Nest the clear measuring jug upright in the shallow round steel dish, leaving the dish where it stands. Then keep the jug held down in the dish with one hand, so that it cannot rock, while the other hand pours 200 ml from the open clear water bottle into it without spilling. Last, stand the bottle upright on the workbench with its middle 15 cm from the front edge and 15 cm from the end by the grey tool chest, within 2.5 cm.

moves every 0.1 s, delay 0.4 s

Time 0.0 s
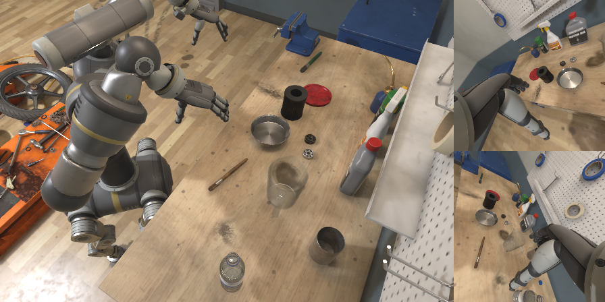C553 R486623366500600500597500526081t513490603i518589604m503590605r489590602l476588586e420635326 L486639461500600500403500474080t513510603i518411604m503410605r489410602l476412586e440607531

hold
R503503501500501499500t500503501i500497501m500496500r500496500l500497501
R508509503500503498500t500507501i500493501m500493500r500493500l500495503
R516518505500506496500t500510501i500490501m500490500r500490500l500493504
R524525507500508494500t500511500i500489500m500489500r500489500l500494503
R529530509500509493500t500511500i500490500m500489500r500489500l501494503
R531533510500511493500t500511500i500489500m500489500r500489500l501493502
R532534510500511492500t500511500i500489500m500489500r500489500l500491502e513517500
R532535511499511492500t500503500i500497500m500495500r500495500l500492501e507509500
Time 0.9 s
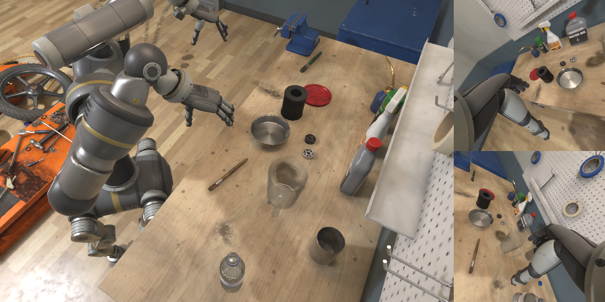C553 R492630368506600500598494518067t513499605i518579606m503580605r490580602l476581589e424641325 L486639461500600500403500474080t513510603i518411604m503410605r489410602l476412586e440607531

R531534510499511492500t501514499i500495500m500497500r500495500l499494499e512512501
R532535510500511492500t500499500i500498500m500499500r500499500l499504499
R533535510500511492500t500503500i500495500m500495500r500496500l500502498
R533535511500511492500t500503500m500498500l500500499e538546513
R533534512500511492500t501521495i500489498m500495499l500494499
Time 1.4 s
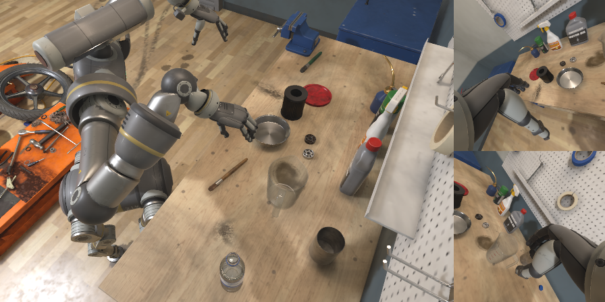C553 R510649374520598496598480498043t513512605i518567606m503567605r490567602l477568594e431650325 L485639461500600500403500474080t513510603i518411604m503410605r489410602l476412586e440607531

R529533510499511492500t500501500i500499500m500499500l500501500
R523537508499509493500t499497500m500498500l500497500
R516540504500506496500t499490502
R508534501
R502523500
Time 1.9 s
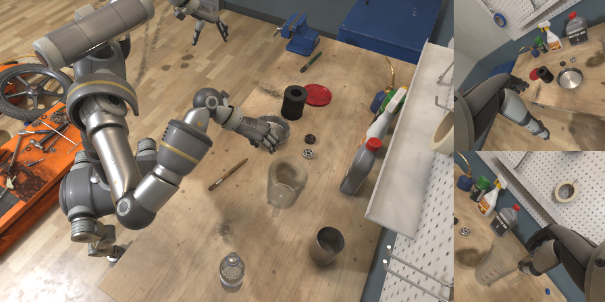C553 R528668379533594491591466478021t513526603i518558605m503563605r490563602l477567592e449671332 L485638461500600500403500474080t513510603i518411604m503410605r489410602l476412586e440607531

R499513500499500499500
hold
R500501500500500500500
hold
hold
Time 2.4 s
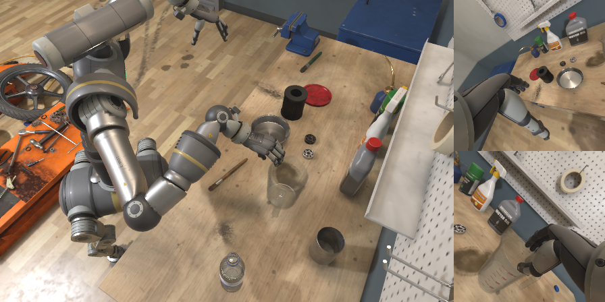C553 R532683381536593489589462473033t512516604i518562606m503562605r490563602l477565592e448676332 L485639461500600500403500474080t513510603i518411604m503410605r489410602l476412586e440607531

R501504500
R502510501
R501516501
R500519501
R500519500
R500519500
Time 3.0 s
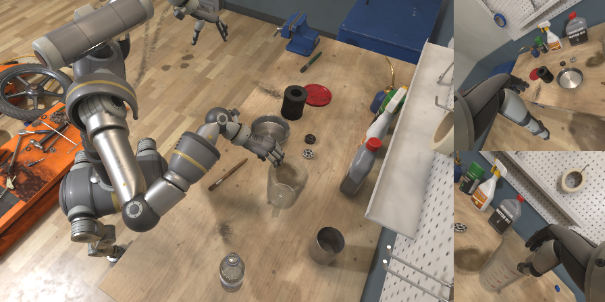C553 R533685381536593489589462473033t512516604i518562606m503562605r490563602l477565592e447676332 L486639461500600500403500474080t513510603i518411604m503410605r489410602l476412586e440607531

R500518500
R500516500
R500510500
hold
hold
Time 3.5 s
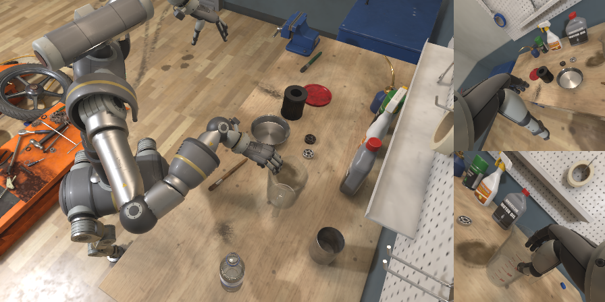C553 R533696381536593489589462473033t512516604i518562606m503562605r490563602l477565592e445677332 L486639461500600500403500474080t513510603i518411604m503410605r489410602l476412586e440607531

R500500500t500501500i500499500
Rt500504500i500495500m500496500r500496500l500497500 Lt500497501i500503501m500504500r500504500l500503501
Rt500506500i500494500m500495500r500495500l500495500 Lt500493501i500507501m500507500r500507500l500505503
Ri500494500m500495500r500495500 Lt500490501i500510501m500510500r500510500l500507504
Rt500505500i500494500m500495500r500495500l500495500 Lt500489500i500511500m500511500r500511500l500506503
Rt500504500i500494500m500495500r500495500l500495500 Lt500489500i500510500m500511500r500511500l501506503
Rt500504500i500494500m500495500r500495500l500495500 Lt500489500i500511500m500512500r500511500l501507502
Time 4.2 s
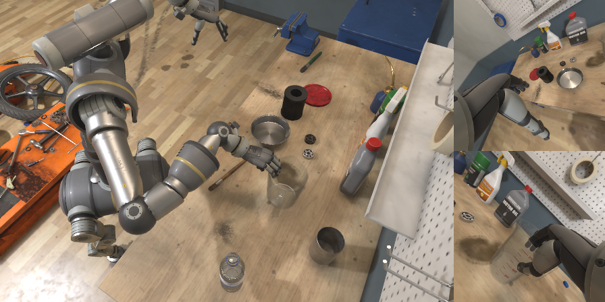C553 R533698381536593489589462473029t512518605i518560606m503560605r490561602l477563592e445678331 L486639461500600500403500474080t513509604i518412605m503412605r490412602l477414587e440607531

Rt500504500i500494500m500495500r500495500l500500499 Lt500489500i500511500m500512500r500511500l500509502
Rt500504500i500494500m500495500r500495500l500502500 Lt500488500i500511500m500512500r500511500l500511501
Rt500504500i500493500m500495500r500495500l500502500 Lt500492500m500507500l499508500
Rt500505500i500499499m500495500r500494500 Lt500492499i500504499m500502499r500506500l500508499
Rt500505500m500495500r500494500 Lt500502500i500502500m500501500r500501500l500494499
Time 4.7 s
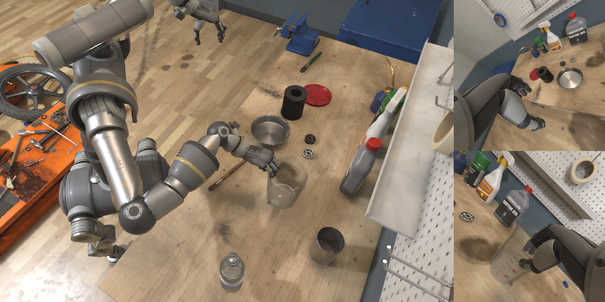C553 R533698381536593489589462473014t512525605i518551606m503553605r490554602l477556592e445678331 L486639461500600500403500474051t513493605i518429606m503429605r490428602l477424591e440607531

Rt500505500m500495500r500494500 Lt500499500i500503500m500503500r500503500l500496499
Rt500505498i500495499m500499499r500498499 Li500500501m500500501l500500499
Rt502516494i499488497m500498498r500496498l500499500 Lt501486498i500506499m500503500l500507500
Rt503525487i499482493m500495496r501495498 Lt500499500i500501500l500501500
Rt502519491i499487495m500497498r501497499 Lt500498500i500503500m500502500l500501500
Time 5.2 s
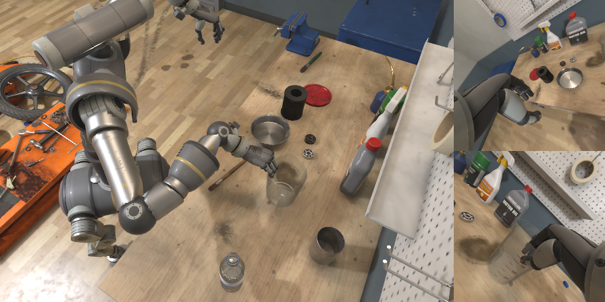C553 R533698381536593489589462473003t513531605i518547605m503545605r489547603l477558592e445678331 L486639461500600500403500474032t513483604i518439605m503438605r490438602l477433592e440607531

R500494500i500487495m500497499r501496499l500499500 L501501500500501500500t499504501i500499500l500503500
R500484500t502518492 L502502500500503500500i500499500
R500470501t501520491i499486494l500499500 L505504501500505500500t500501500
R500457502500498500500t501519492i499487495l501499500 L507505502500507500500
R501460505500493500500t502522490i499486494m501497498r500496498l501498500 L509507502501509501500
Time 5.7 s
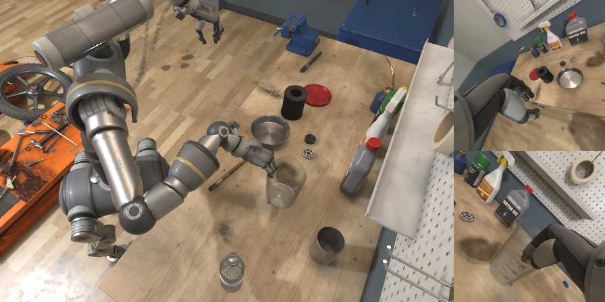C553 R533698381536593489589463473000t513534604i516545606m503543604r490544602l477557592e445678332 L486639461500600500403500474025t513479604i518442605m503441605r490441602l477435592e440607531

R502474509500487499500t502524488i501484493m501496498e499488497 L510509502501511501500
R502488511500483500500t503527487i499483492r500496498 L512510502500512501500
R502494512499481500500i501482492m500496498l500498500 L512509501500513501500
R503498513500481499500 L512509501500513501500
R503498513500481499500 L512510502501512501500
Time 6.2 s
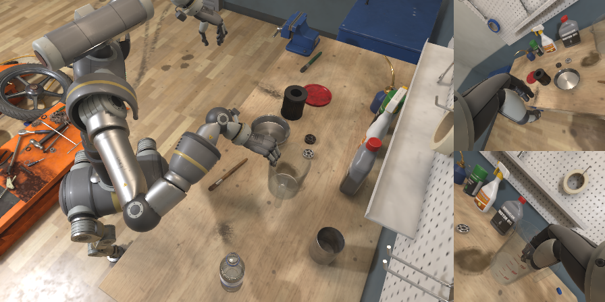C553 R533681383536593492591463480000t513533604i516545606m504542604r490544602l477556592e447675332 L489642462499600501401499487026t513480604i518441605m503441605r490441602l477439592e442611534

R503499513500481500500 L512510503501512501500
R503499513500481500500t501527486i497483492l500498500 L512510502500512501500
R503498512500482500500 L511510501500512501500
R503498513501482499500 L511509501501513501500e503509504
R503499513501481499500 L512509502501513501500e503510504
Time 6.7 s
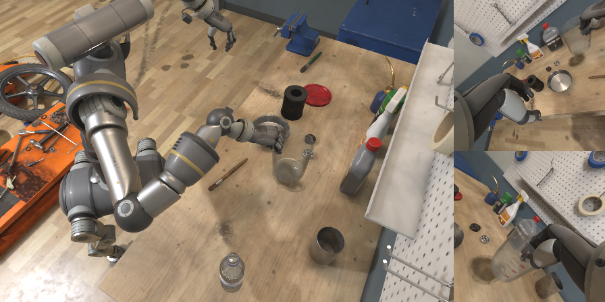C553 R534679390537593505592463513000t514533604i519544606m504542604r489544602l477554592e444670330 L496647463497600502401497511027t513480604i518441605m503441605r490441602l477439592e446619538

R502499513500481500500l501498500 L512510502500512501500
R503499513500481500500 L512510502500512501500
R504499513500481500500 L512510502500512501500
R503498512500481499500 L512509502500512500500
R503498513500481499500t500527486i497482491l500498499 L511509502501512500500
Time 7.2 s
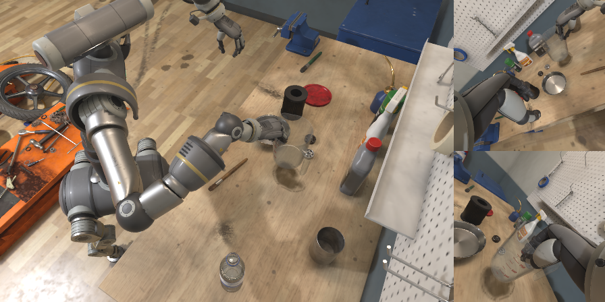C553 R536678397533593518582462544000t514533604i519544606m504542604r489544602l477552592e447673332 L502652464496600504406495534027t513480604i518441605m503441605r490441602l477439592e448626540

R503498513500482500500 L511509502501513501500
R503499513500482500500 L512510501500513501500
R503499513500481499500 L512510501500512501500
R503498513500481499500 L511509502501512501500
R503498513500482500500 L511509501501512501500
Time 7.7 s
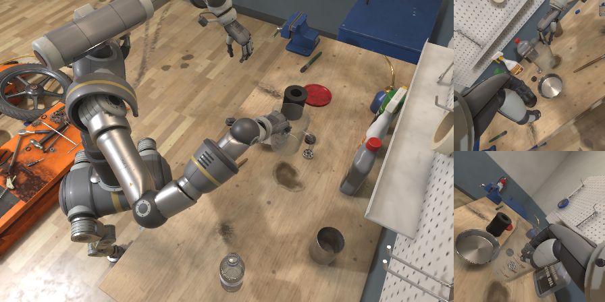C553 R537677405525593529561462570000t514533604i518544606m504542604r489544602l477551592e456681339 L508657465496600506417493555027t513480604i518441605m503441605r490441602l477439592e452633540

R504499513500482500500 L512510501500512501500
R504499514500481500500 L512510502500513501500
R503499514500481500500 L511510502501513501500
R503498513500482499500 L511509502501512501500
R503498513500482499500 L512509501501512501500e505505491
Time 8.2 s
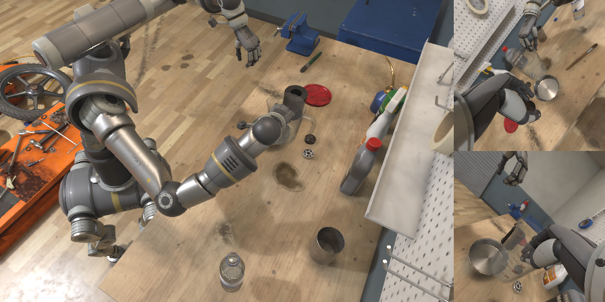C553 R539677412513593535533462586000t514533604i518544606m504542604r489544602l477551591e467684350 L515663466495600508432491573027t513480604i518441605m503441605r490441602l477439592e455640538

R504498514500481500500i498481490r501498499l501500500 L512510501500512501500
R504499514500481500500 L512509502500512501500
R503504513500483500500 L510508502501511501500
R502512511500485500500 L508506501501510500500
R502517507500490500500 L506506501500507500500
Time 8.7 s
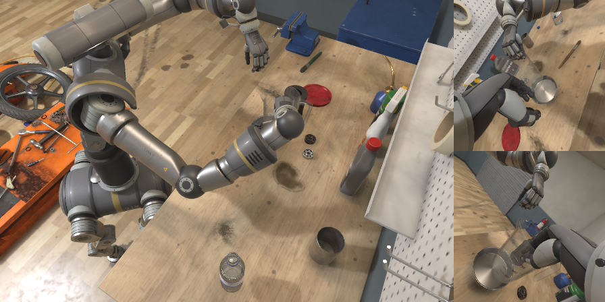C553 R540676420501593538501462593000t514533604i518544606m504542604r489544602l477551591e479682365 L522668467495599510452489587027t513480604i518441605m503441605r490441602l477439592e459644533

R501519503t500526486 L505505501500505500500
R500515500
L500500499
L500499500500500500500
R500500500
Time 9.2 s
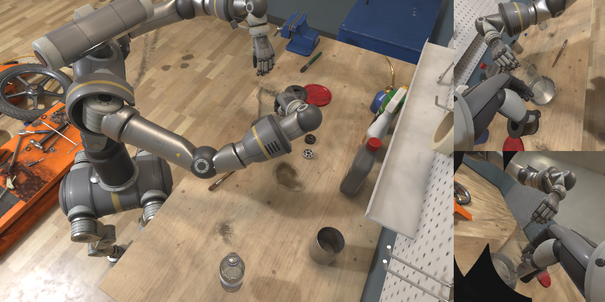C553 R541682426491593536476463590000t513533604i517544606m504542604r490544602l478552592e484681374 L526672468496599511468488594027t513480604i518441605m503441605r490441602l477439592e462647528

Rt500525487i499480490l499500500
hold
R500500500
R500506500
R500513500499500499500
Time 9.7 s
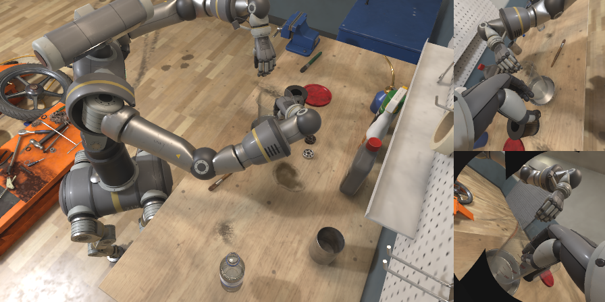C553 R541685426491593536477463590000t513533604i517544606m504542604r490544602l478552592e484682374 L527672468496599511469488594027t513480604i518441605m503441605r490441602l477439592e462647527

R500515499
R500513499499500499500
R499511500
R499509500
R500508500
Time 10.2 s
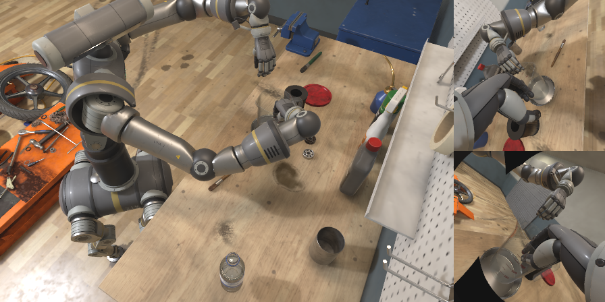C553 R541689426491593535476464590000t513533604i518544606m504542604r490544602l477552592e483684373 L527672468496599511469488594027t513480604i518441605m503441605r490441602l477439592e462647527

R500507500
R500504500
hold
Rm500497499r500498500l499499500
hold
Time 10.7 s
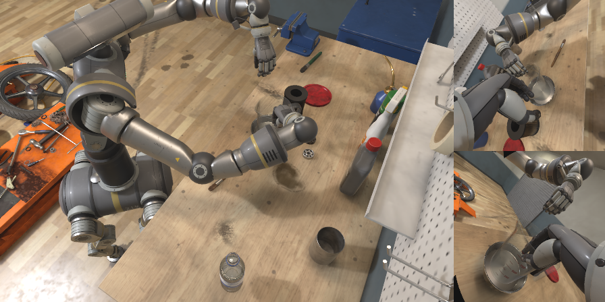C553 R541694425492594534476465591000t513533604i518544606m504542604r490544602l477552592e482687373 L527672468496599511469488594027t513480604i518441605m503441605r490441602l477439592e462647527

hold
Rr500496499l499498500
hold
L500500500
hold
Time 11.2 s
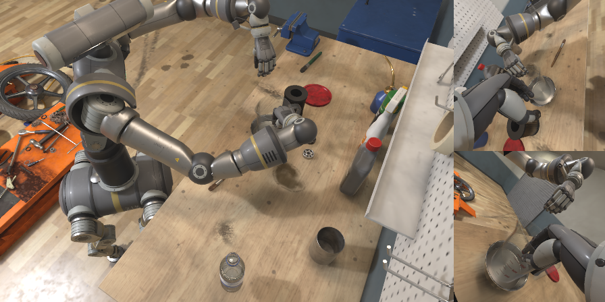C553 R541695425492594534476465590000t513533604i518544606m503542604r489545603l477552592e482687373 L527672468496599511469488594027t513480604i518441605m503441605r490441602l477439592e462647527

Rt500525488i498479489r501496499l500498500
hold
hold
hold
hold
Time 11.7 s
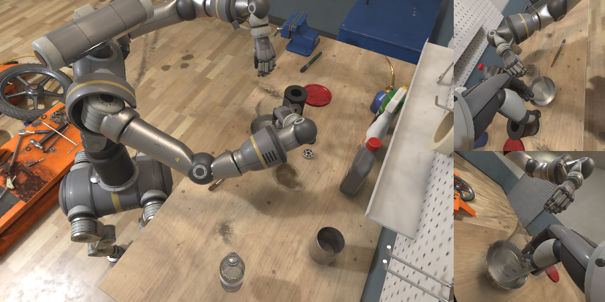C553 R541695425492594535476465590000t513533604i518544606m503542604r489544603l476551592e482687373 L527672468496599511469488594027t513480604i518441605m503441605r490441602l477439592e462647527

hold
hold
hold
R500500500t499515494i499488495m500499499r500498499
R500499500t500501500i500499500m500499500r500499500l500499500
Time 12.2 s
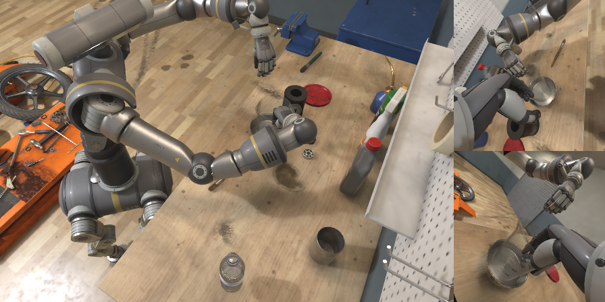C553 R541695425492594535476465590000t513533604i518543605m503542604r489543603l477550592e482687373 L527672468496599511469488594027t513480604i518441605m503441605r490441602l477439592e462647527

R500498500t500499500i500501500m500501500r500501500l500501500
R500495500
R500488500t500500499i500501499m500502499r500502500l500502500e502491499
R500479500t500500499m500502500r500502500l500502500e504487499
R498466498t500497499i500504499m500505500r500505500l500505500
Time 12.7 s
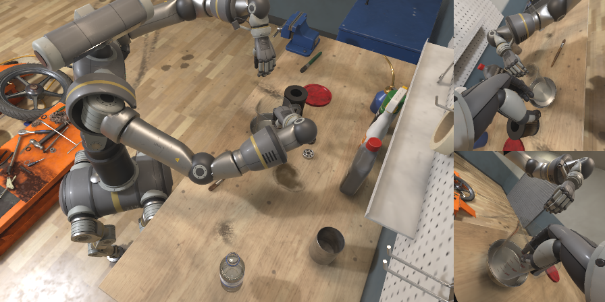C553 R541695425492594534476465590000t513531605i518545606m503542604r489543604l477550592e482687373 L527672468496599511469488594027t513480604i518441605m503441605r490441602l477439592e462647527

R495461496501502501500t499492500i500510499m500509501r500510500l500507500
R486472487505507504500t499489500i500512500m500512501r500514500l500508500
R476488478509512506500t500489500i500512500m500514501r501510499l500509500
R472500474510514507500t500489501i500511501m500513501r500510499l500511500
R472504475511514507500t500489500i500511500m500513500r500511499l500512499
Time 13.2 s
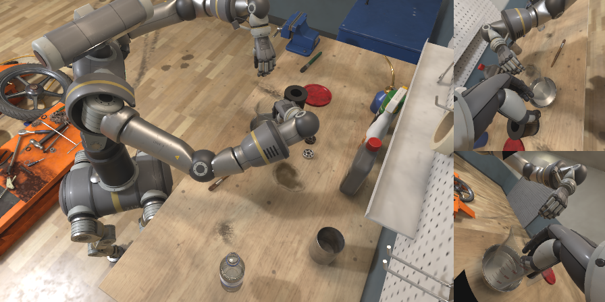C553 R541683425492593535477464590005t513529604i518547605m503546604r489547603l477554592e484680372 L527672468496599511469488594027t513480604i518441605m503441605r490441602l477439592e462647527

R471505476511513507500t500488500i500511500m500512500r500511500l500512499e456515457
R471505476510513506500t500488500i500511500m500512500r500513500l500510498
R472505476510513506500t500488500i500511500m500511500r500512500l500509498
R474505478510512507500t500488500i500512500m500511500r500513499l500509497e453508472
R475506478510512507500t500489499i500511500m500511500r500512499l500509496e455517482
